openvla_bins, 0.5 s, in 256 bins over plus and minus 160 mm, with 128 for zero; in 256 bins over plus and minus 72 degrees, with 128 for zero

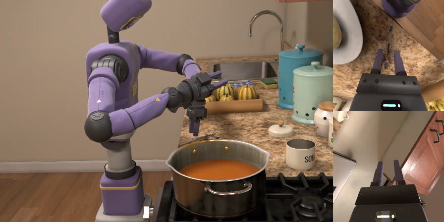R 164 -99 1256, 85 -34 40, -51 -74 44, 24. L 101 76 1529, -6 96 26, -37 -26 89, 26. Camera 591, -7 -95 -31

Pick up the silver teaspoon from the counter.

148 140 151 188 129 157 90 128 128 129 128 128 128 97
